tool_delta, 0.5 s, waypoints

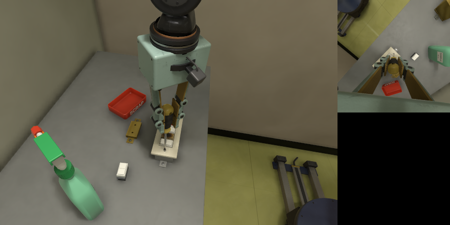R 18 418 350, 0 100 2, -89 0 -46, 31. Base. Camera 631, 4 74 67, 100 -5 0

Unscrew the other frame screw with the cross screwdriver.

R498497502499499411469
